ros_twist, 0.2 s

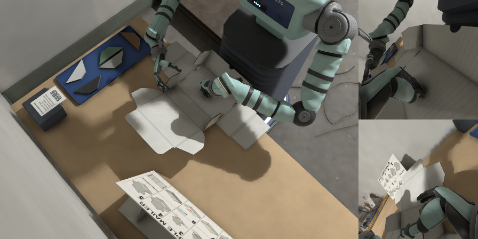R 449 -136 893, -5 100 0, 92 5 -38, 70, tips 13 -1 105, 18 80 106, 3 83 105. L 367 -10 812, 1 14 -99, 3 99 14, 0, tips 11 -41 101, 17 -35 103, 4 -40 103. Base. Camera 978 391 2194, -30 -27 -92, -69 73 1

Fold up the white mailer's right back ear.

right_twist: {linear: {x: -0.037, y: -0.001, z: -0.016}, angular: {x: 0.01, y: -0.04, z: 0.00}}
right_gripper: {position: 0.073}
right_thumb: {thumb_x: 0.000, thumb_y: 0.000, thumb_z: 0.000}
right_index: {index_x: 0.000, index_y: 0.000, index_z: 0.000}
right_middle: {middle_x: 0.001, middle_y: -0.008, middle_z: 0.000}
left_twist: {linear: {x: 0.000, y: 0.000, z: 0.000}, angular: {x: 0.00, y: 0.00, z: 0.00}}
left_gripper: {position: 0.001}
left_thumb: {thumb_x: 0.000, thumb_y: 0.000, thumb_z: 0.000}
left_index: {index_x: 0.000, index_y: 0.000, index_z: 0.000}
left_middle: {middle_x: 0.000, middle_y: 0.000, middle_z: 0.000}
cmd_vel: {linear: {x: 0.000, y: 0.000}, angular: {z: 0.00}}
